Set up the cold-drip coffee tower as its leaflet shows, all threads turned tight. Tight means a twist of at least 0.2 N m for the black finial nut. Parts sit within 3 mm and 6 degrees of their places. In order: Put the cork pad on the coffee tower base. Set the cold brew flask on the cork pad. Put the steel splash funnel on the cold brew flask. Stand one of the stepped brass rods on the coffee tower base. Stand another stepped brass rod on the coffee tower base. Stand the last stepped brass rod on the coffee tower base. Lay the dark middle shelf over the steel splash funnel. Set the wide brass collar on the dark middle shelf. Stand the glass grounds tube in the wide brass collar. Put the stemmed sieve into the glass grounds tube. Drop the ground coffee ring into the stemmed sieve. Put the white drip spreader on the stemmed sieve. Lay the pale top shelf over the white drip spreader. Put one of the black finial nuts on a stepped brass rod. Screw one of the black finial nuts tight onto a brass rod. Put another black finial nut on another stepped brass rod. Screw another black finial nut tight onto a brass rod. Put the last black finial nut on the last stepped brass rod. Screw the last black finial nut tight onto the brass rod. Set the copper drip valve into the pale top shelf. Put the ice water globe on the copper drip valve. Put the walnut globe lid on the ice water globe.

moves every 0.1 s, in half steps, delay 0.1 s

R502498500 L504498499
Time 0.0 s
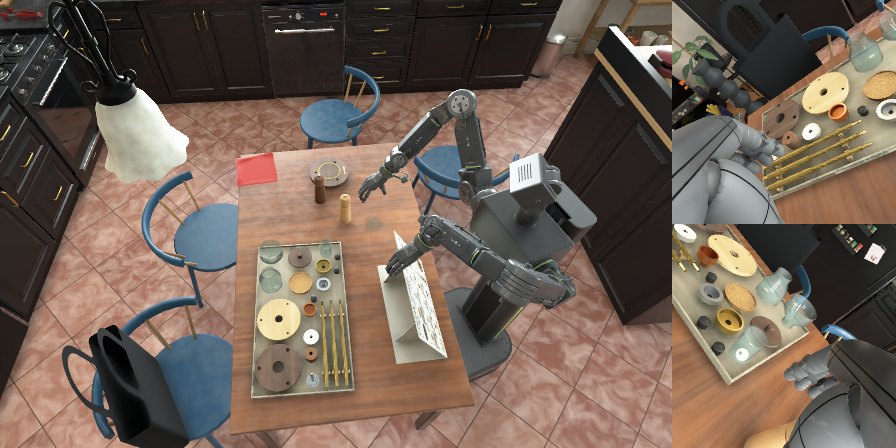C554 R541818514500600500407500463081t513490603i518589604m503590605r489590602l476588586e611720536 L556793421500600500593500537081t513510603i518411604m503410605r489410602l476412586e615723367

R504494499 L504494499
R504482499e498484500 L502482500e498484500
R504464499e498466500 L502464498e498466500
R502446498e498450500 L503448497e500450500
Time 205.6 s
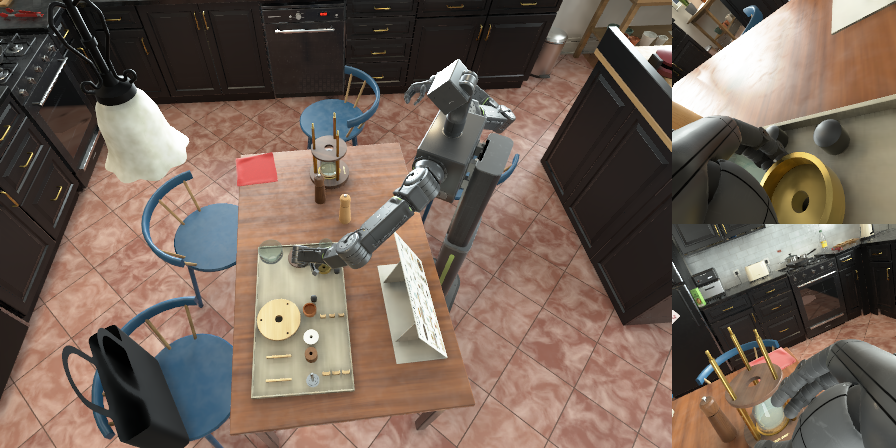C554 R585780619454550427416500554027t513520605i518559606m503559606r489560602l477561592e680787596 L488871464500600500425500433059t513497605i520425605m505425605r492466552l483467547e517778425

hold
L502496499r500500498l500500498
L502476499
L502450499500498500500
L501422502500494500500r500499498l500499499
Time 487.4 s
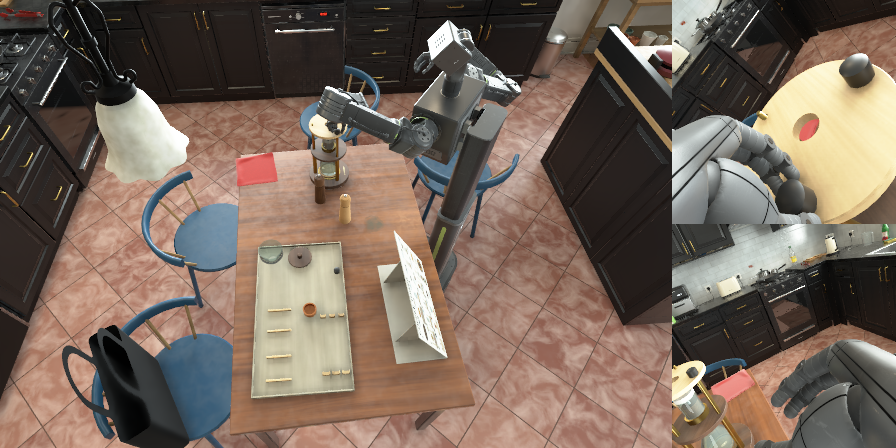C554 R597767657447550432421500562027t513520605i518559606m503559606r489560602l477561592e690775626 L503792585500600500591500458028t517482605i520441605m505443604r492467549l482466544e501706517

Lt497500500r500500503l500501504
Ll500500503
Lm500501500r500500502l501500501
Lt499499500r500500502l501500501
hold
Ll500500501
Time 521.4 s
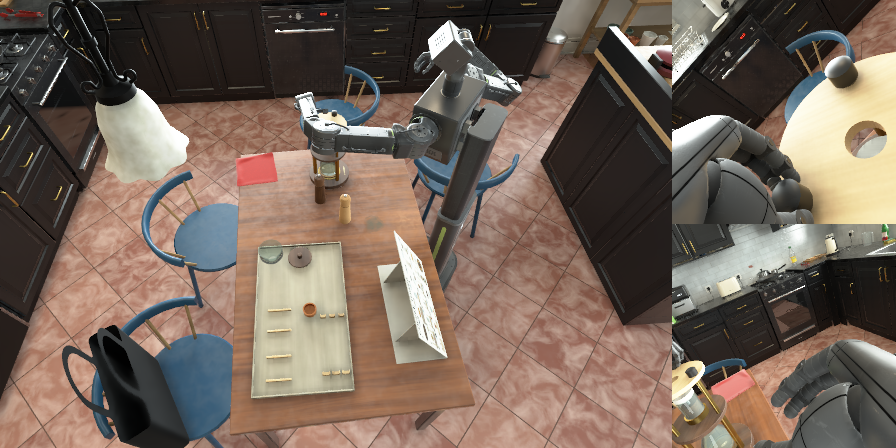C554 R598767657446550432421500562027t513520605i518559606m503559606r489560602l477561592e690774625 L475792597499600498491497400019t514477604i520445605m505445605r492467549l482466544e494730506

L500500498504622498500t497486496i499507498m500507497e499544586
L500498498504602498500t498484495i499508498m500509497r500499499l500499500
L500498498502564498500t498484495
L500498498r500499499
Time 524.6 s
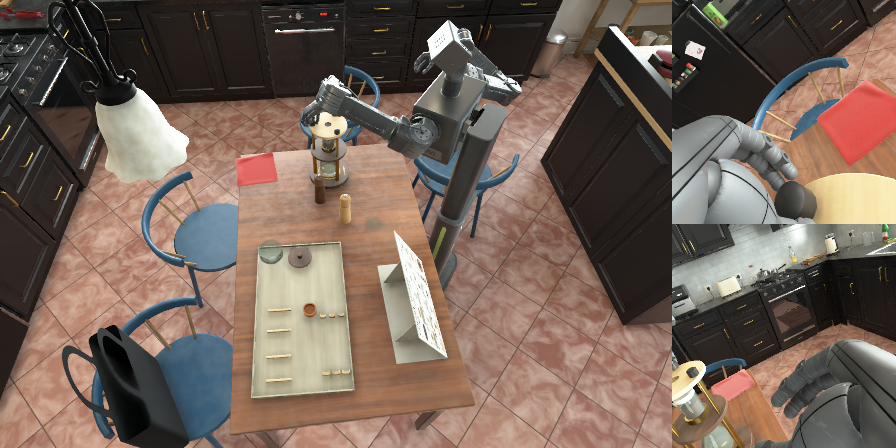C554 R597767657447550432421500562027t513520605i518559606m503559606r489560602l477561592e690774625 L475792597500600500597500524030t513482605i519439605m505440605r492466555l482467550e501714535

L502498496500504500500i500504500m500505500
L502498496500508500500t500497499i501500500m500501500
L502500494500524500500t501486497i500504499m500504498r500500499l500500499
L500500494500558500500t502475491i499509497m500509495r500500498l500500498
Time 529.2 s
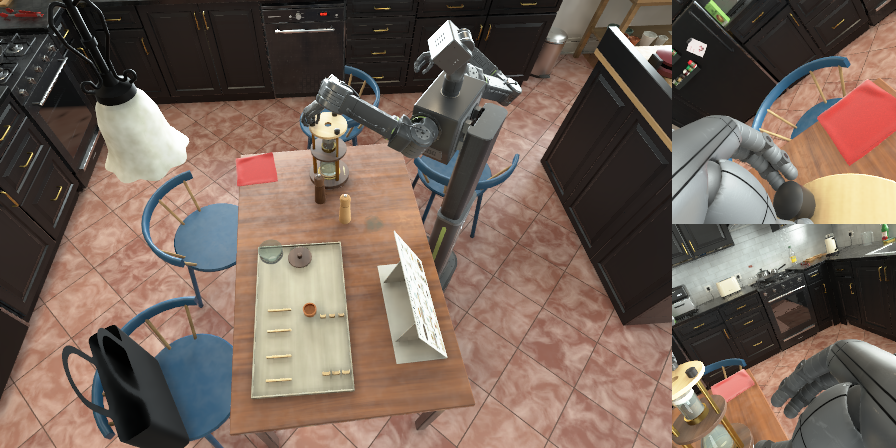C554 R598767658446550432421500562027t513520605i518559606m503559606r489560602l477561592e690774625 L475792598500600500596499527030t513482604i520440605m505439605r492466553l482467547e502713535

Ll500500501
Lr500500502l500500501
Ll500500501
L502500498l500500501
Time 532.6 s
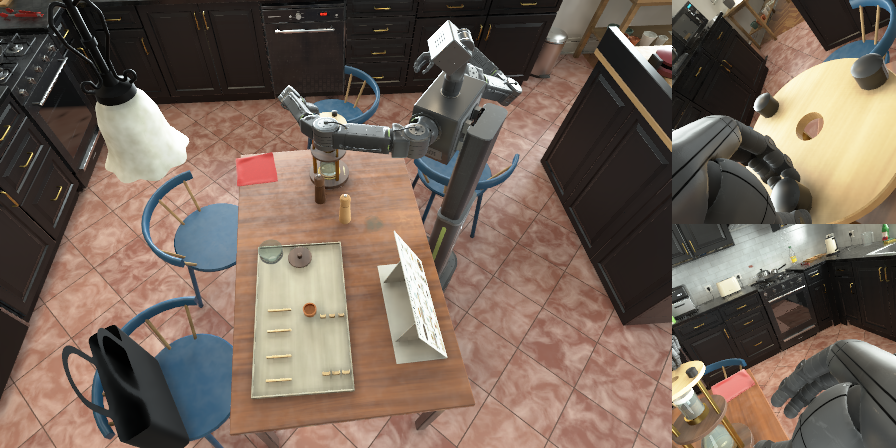C554 R597767657447550432421500562027t513520605i518559606m503559606r489560602l477561592e690774625 L476792597499600500427499432018t513476604i520445605m505445605r491464547l482465543e494740520

L500498498500492500500t499493498i500504499m500505498
L500498498500478500500t500499500i500501500m500501500
L498498496500454500500t500501500i500499500m500499500e496486456
Re496506502 L498498496500422500500t500502500i499498500m500499500
L498498496500398500500t500502500i499498500m500498500
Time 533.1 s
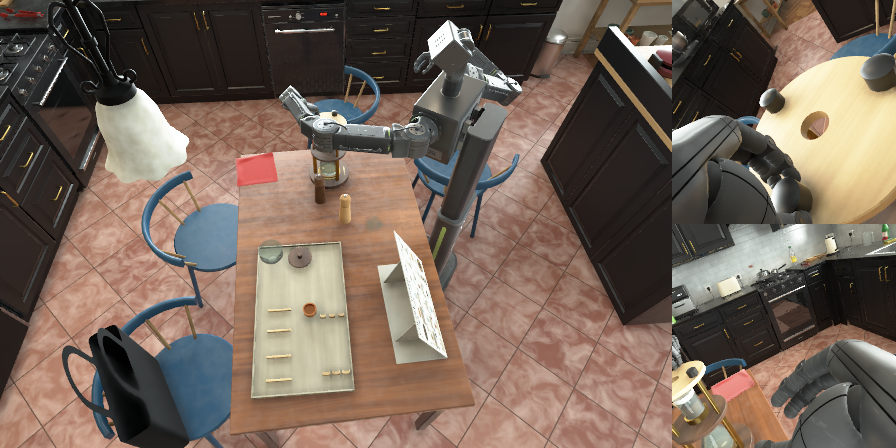C554 R598767657447550432421500562027t513520605i518559606m503559606r489560602l477561592e690774625 L476792598499600499435499424020t513477604i520444605m505444605r491464547l482465543e493739517

L500498496502384500500t500503500i499498500m500498500e504442434
L502498496504384500500i500498500m500498500
L504498496504388500500t500502500
L506498496504392500500e510438498
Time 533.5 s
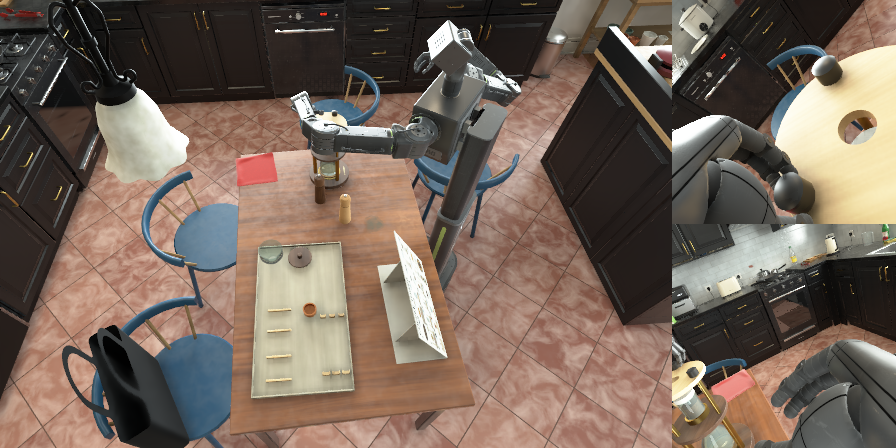C554 R597767657447550432421500562027t513520605i518559606m503559606r489560602l477561592e690775625 L475792597499600498494498400026t513479604i520441605m505441605r491464547l482465543e493730507

L506496498502392500500e504474512
L504496500502386500500i500501500
L500496500502382502500
L498496500502380504500t500501500m500499500r500502502l500500502e502492568
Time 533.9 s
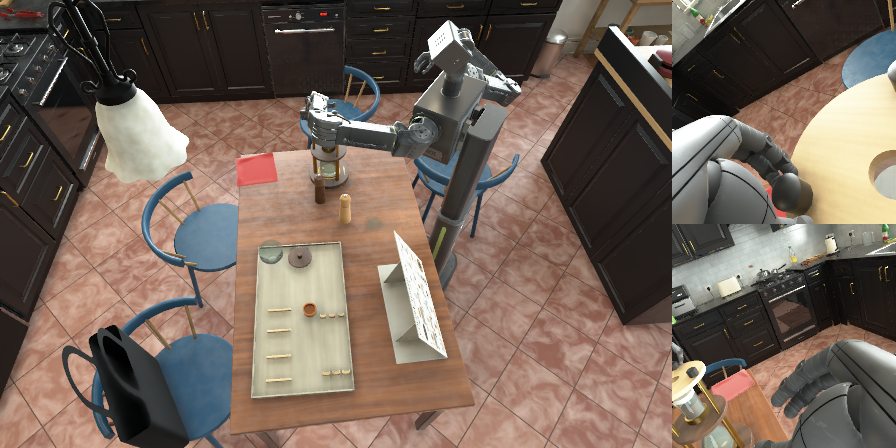C554 R597767657447550432421500562027t513520605i518559606m503559606r489560602l477561592e690775625 L476792597501600498556498417028t513480604i520440605m505440605r491464547l482465543e495723507

L500496500500380504500r500502505l500501503e507486584
L502498500500380502500i500499500r500501504e517470604
L502498498498380502500t500501500r500500503l501502504e535446622
L502498498498388502500r500500502l500501503e547440626
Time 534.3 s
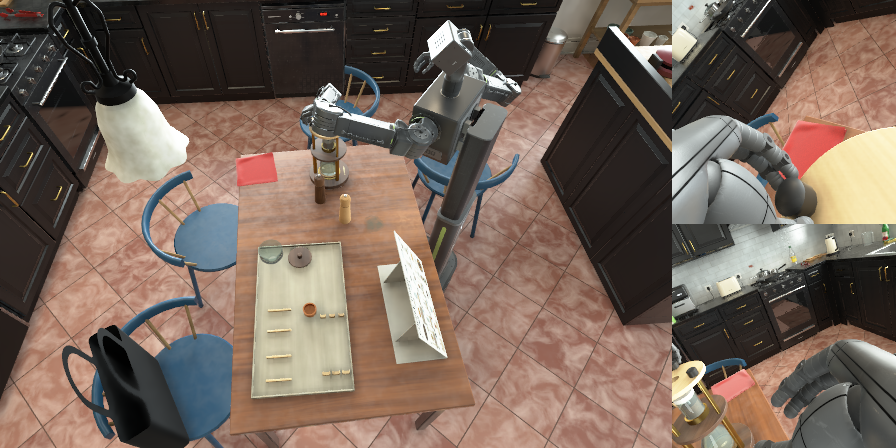C554 R597767657447550432421500562027t513520605i518559606m503559606r489560602l477561592e690774625 L475792597502600500597498475028t513481604i520440605m505439605r491466551l482466546e496720520

L502496496498422502500l500500502
Lr500500502l500500501e524478550
Ll500500501
Lr500500502
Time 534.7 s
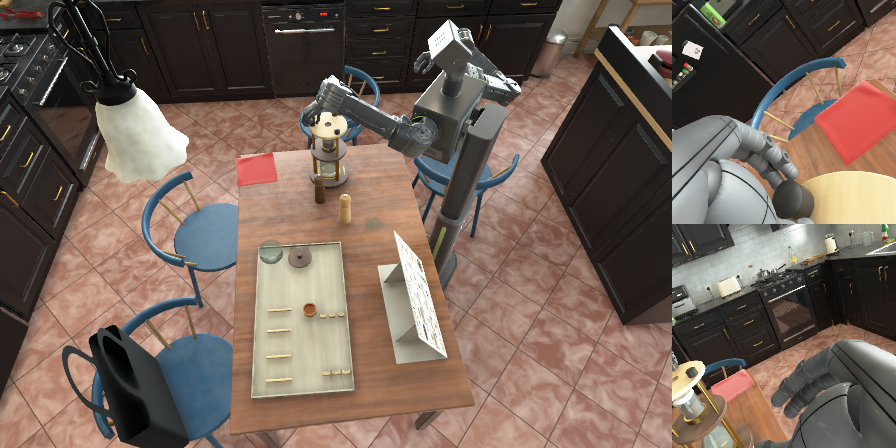C554 R598767658446550432421500562027t513520605i518559606m503559606r489560602l477561592e690775625 L476792598501600501597499525030t513482604i520440605m505439605r491466553l482466548e502713535

hold
Lt500498500i500503500m500504500l501500501
Lt500496500i500505500m500505500r500500501
L500498498500504500500m500505500
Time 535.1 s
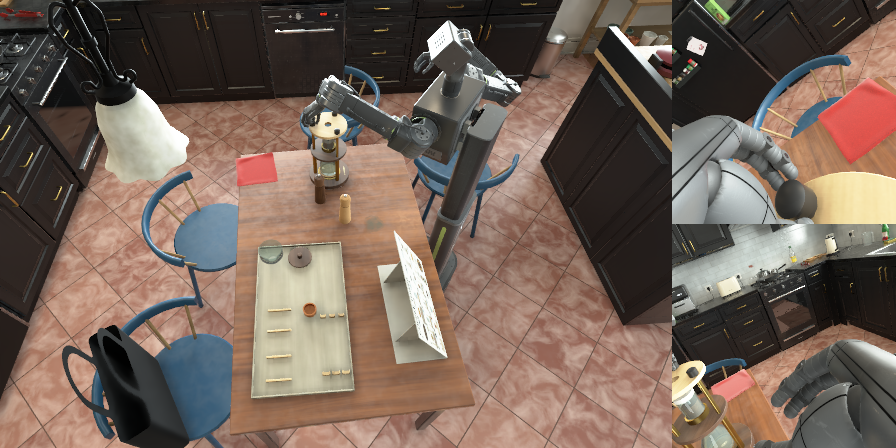C554 R597767657447550432421500562027t513520605i518559606m503559606r489560602l477561592e690775625 L475792597501600500597499526029t513482604i520440605m505440605r491466555l482467549e503712536

L500498498500508500500t500499500i500504500m500503500
L500498496500520500500t501491498i499503499m500504498r500500499
L500500496500554500500t502477493i499509497m499510496r500500497l500500498
L500500496500590500500t503473490i498511496m499511495e471516418
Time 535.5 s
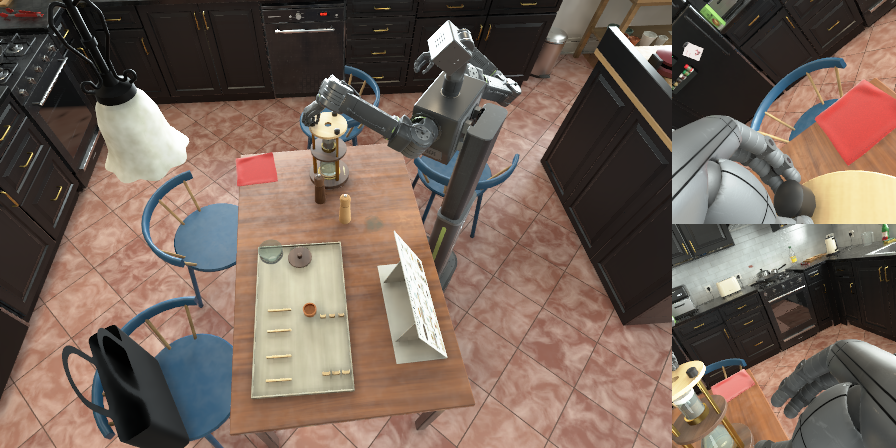C554 R598767657446550432421500562027t513520605i518559606m503559606r489560602l477561592e690775625 L475792598501600500598499521022t513480604i520445605m505445605r491466555l482467550e502712535

L500500496500612500500t502471488i498512495m499512494e463534390
L500498494502622500500r500500498l501500498e465550382
L498498494502624500500t501475490i499511496m500511495r500500498
L498498494502622500500t500478491i499510497m501509496r500500498l501500498
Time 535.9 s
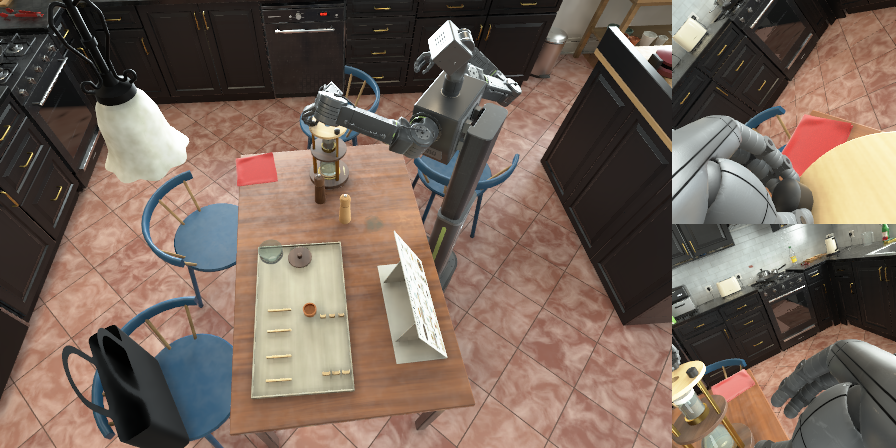C554 R598767657447550432421500562027t513520605i518559606m503559606r489560602l477561592e690775625 L476792598501600498593499463017t515476604i519446604m504447604r491466552l482467548e497716520

L500498496502618500500t498480492r500500498l500500498
L500498498504612500500t497483494i499508498m501507497r500500498
L500498498504610500500t497485495r500500498l500500498e490560462
L498498496504610500500t498486496i499508498r500499498
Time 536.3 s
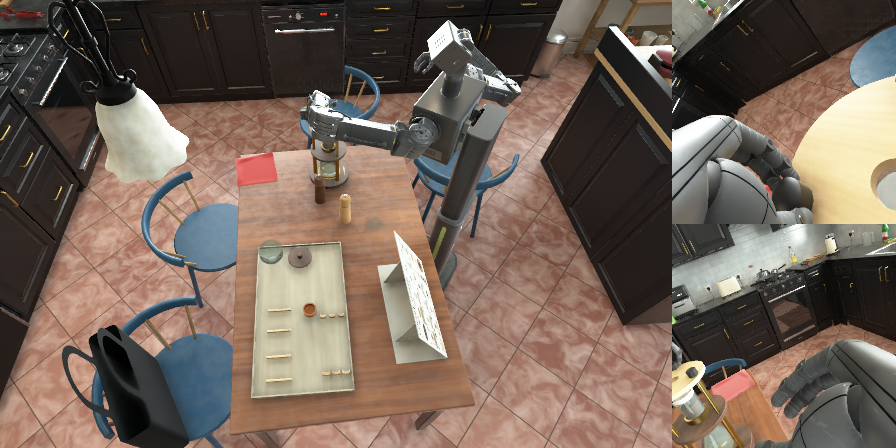C554 R597767657446550432421500562027t513520605i518559606m503559606r489560602l477561592e690775625 L476792597500600498546498411018t514476604i519445605m505446604r492466550l482467545e495720508

L498498494502614500500t498487496i499507498m499507497l500499498
L498498496502620498500
L500500498502624498500r500499499
L500500498504624496500t498486496l500499499e501542588
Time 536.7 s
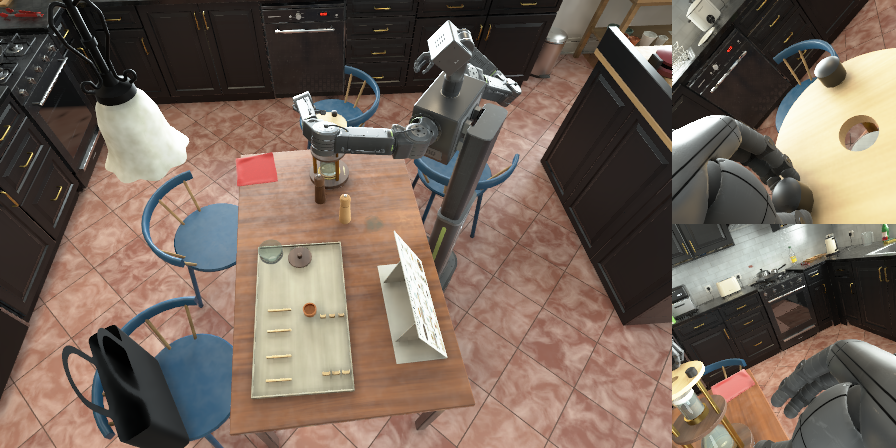C554 R597767657446550432421500562027t513520605i518559606m503559606r489560602l477561592e690775625 L475792597498600497481497402018t513476604i519445605m505446604r492466548l482466543e493734507

L500498498504598496500t498484495i499508498r500499499
L500498498502558498500t499483494i499509497m500509497
Lt499483494r500499499
L500498496500506500500
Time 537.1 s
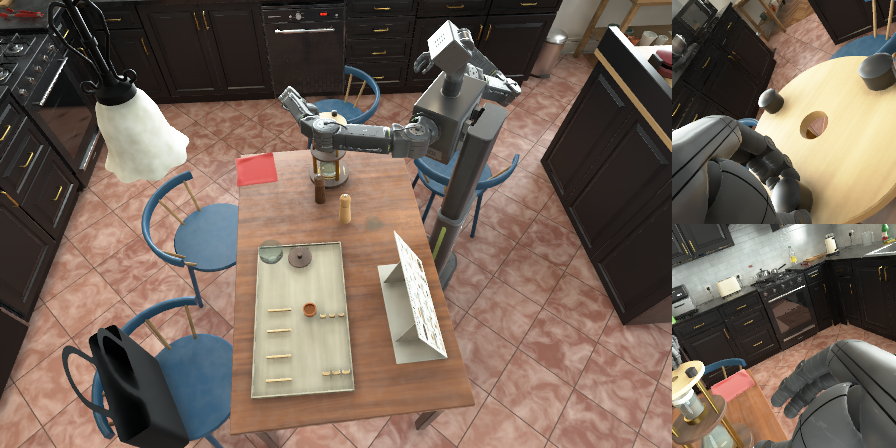C554 R597767657447550432421500562027t513520605i518559606m503559606r489560602l477561592e690775625 L475792597500600500429500430018t513476604i519445605m505445604r492465547l482465542e494740520

hold
Lt499485495
L500498498500490500500t499493498i500504499m500505498
L500498498500476500500t501500500i500499500m500500501
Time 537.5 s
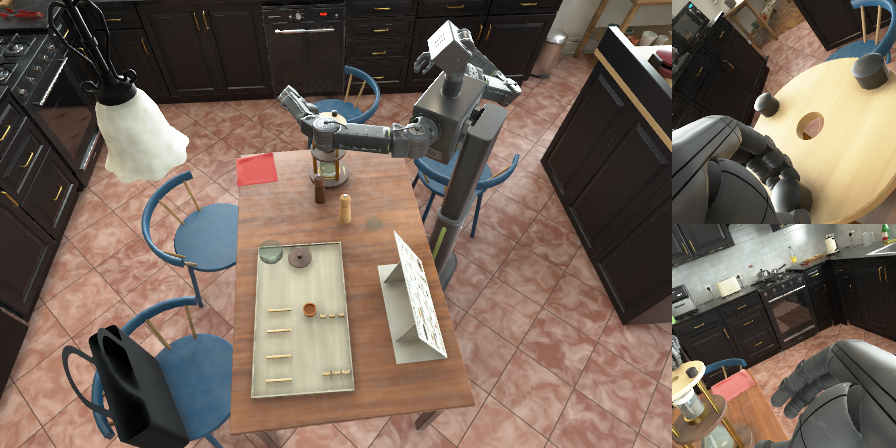C554 R597767657446550432421500562027t513520605i518559606m503559606r489560602l477561592e690775625 L475792597500600500427500432018t513475604i520445605m505445604r492464547l482465542e494740520

L500498496500444500500t500501500m500499500
L498500494500410502500t500501500i500498500m500498500e498468426
L500500494500384500500t500502500i500498500m500498499
L500498496502376500500t500503500i499498500m500498500
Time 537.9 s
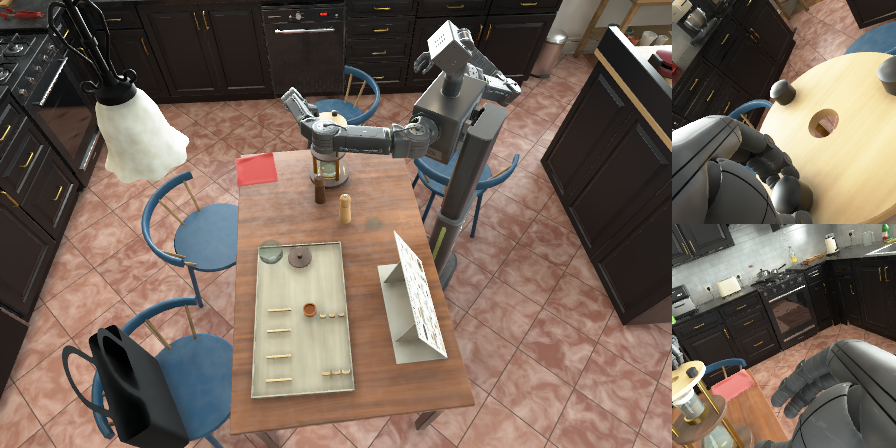C554 R597767657447550432421500562027t513520605i518559606m503559606r489560602l477561592e690775625 L475792598499600499449498414022t513477604i520442605m505443605r492464547l482465542e493738513

L502498498504378500500m500498500e512412470
L504496498504386500500m500499500e512418496
L506496498504394500500e508452504
L506496498502388500500
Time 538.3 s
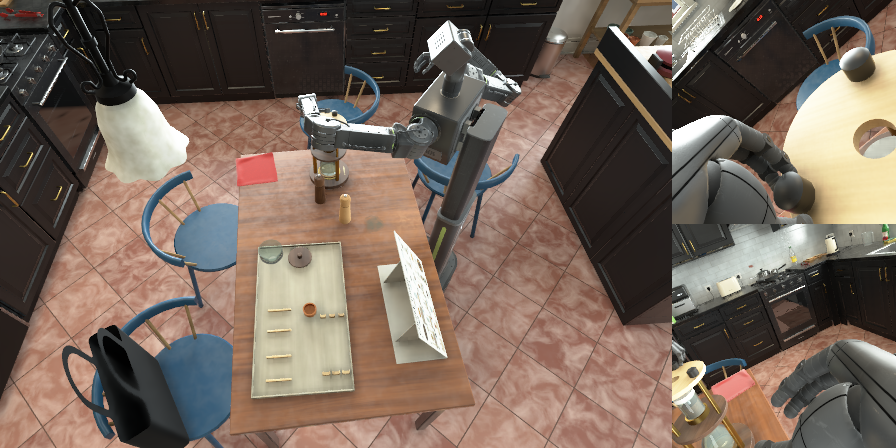C554 R597767657447550432421500562027t513520605i518559606m503559606r489560602l477561592e690775625 L475792597500600498519498402027t513480604i519440605m505441605r492464547l482465542e494725506

L502496500502378502500
L500496500502368504500
L500498500502366504500t500501500r500500501l500500501e505494588
L500498500500364502500i501500500m500499500r500501503l500502504e517474610
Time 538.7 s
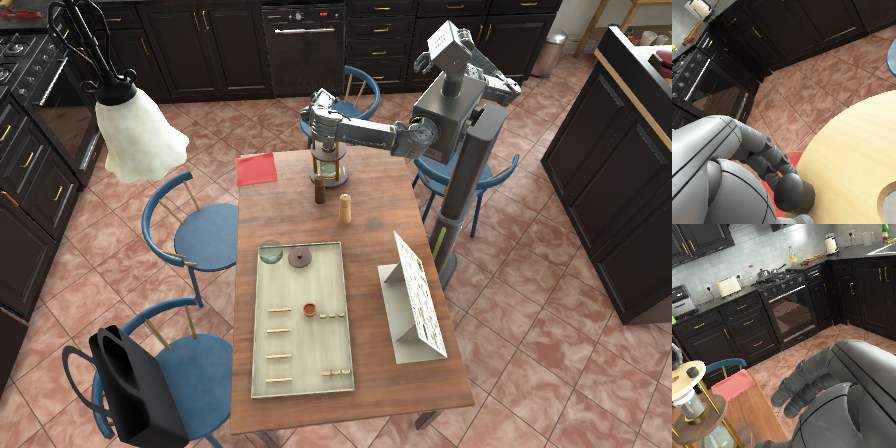C554 R597767657447550432421500562027t513520605i518559606m503559606r489560602l477561592e690775625 L475792597502600499578498438027t513480604i519440605m505441605r492464547l482465542e495722511

L502498500500368502500t500502500r500502506l500501503e535450630
L502496498498400502500r500501504l501502505e537452608
L502496498498444504500
L502496496r500500502l501501503
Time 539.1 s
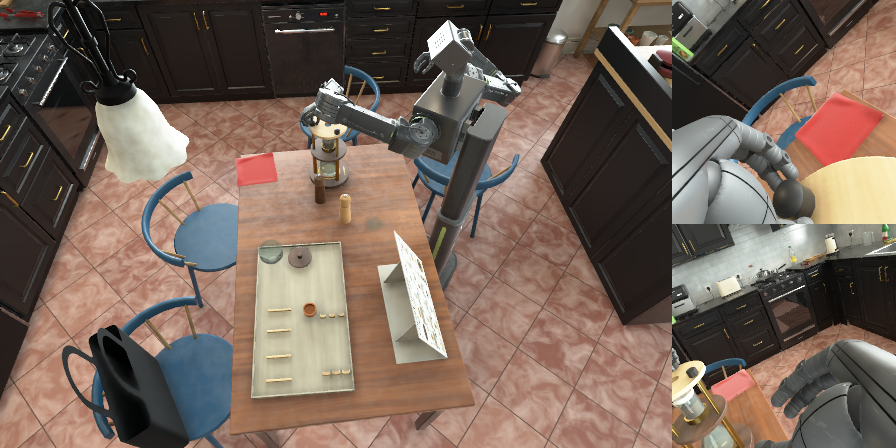C554 R597767657447550432421500562027t513520605i518559606m503559606r489560602l477561592e690775625 L475792598501600501600499508029t513482604i520440605m505440605r492466551l482466546e499716530

Lr500501502
Lt500500501m501499501r500501502l500500501
Lr500500502l500500501
Li500499500
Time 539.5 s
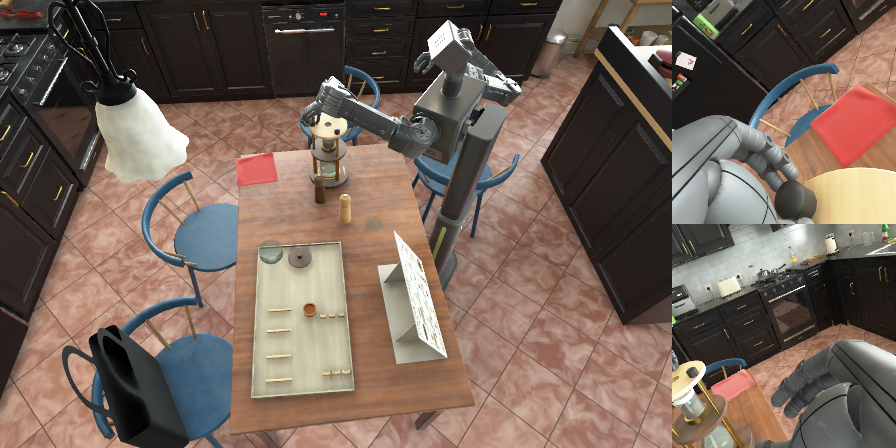C554 R597767657447550432421500562027t513520605i518559606m503559606r489560602l477561592e690775625 L475792597500600500598500518030t513482604i520440605m505440605r492466554l482467549e501714533

Lt500496500i500503500m500504500l500500501
Lt500494500m500506500r500500501
L500500496500504500500i500504501m500506500
L500498496500510500500t500497499i499500500m500501499
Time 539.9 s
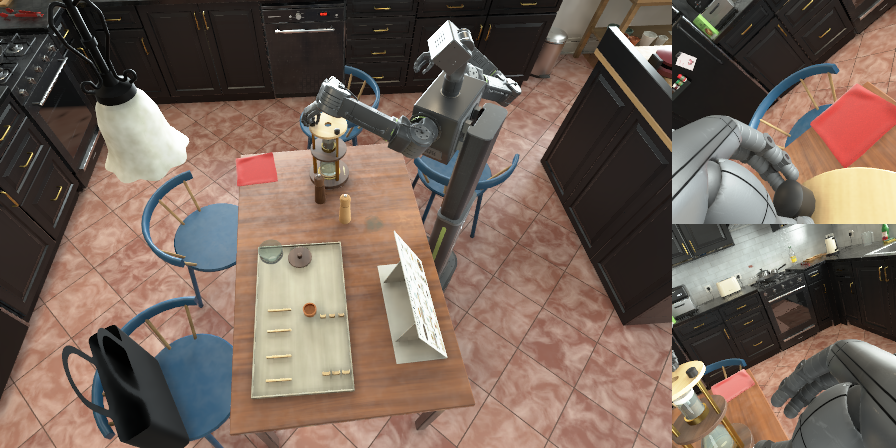C554 R598767657447550432421500562027t513520605i518559606m503559606r489560602l477561592e690775625 L476792598500600500598500517026t513480605i520442605m505442606r492466555l482467550e501714533

L500498496500526500500t501487497i499504499m500504498r500500499l500500499
L498500496500560500500t502477492i499509497m499509496r500500497l501500498
L498500496500592498500t502471489i499512496m499512495e477514420
L498500496500612498500t502472488i499511496l501500498
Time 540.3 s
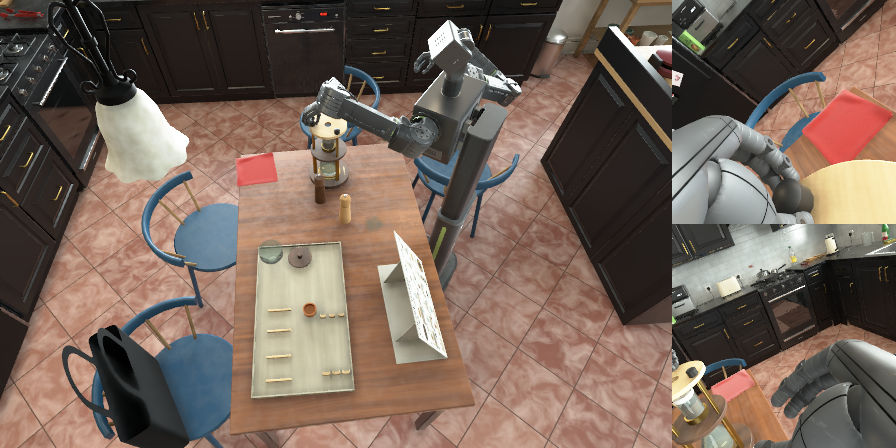C554 R598767657446550432421500562027t513520605i518559606m503559606r489560602l477561592e690775625 L476792598500600499600500502019t514477604i519445605m505446604r492466554l482467549e500714530

L498498494502618500500i498512496m500513495r500500498l501500498e477536396
L498498494502620500500t501475490i498511497m500511495r500500498
L500498496502618500500t500478492i499510497m500510496r500500498l500500498
L500498496502614500500t498481493i499508498m500509497r500500498l500500498
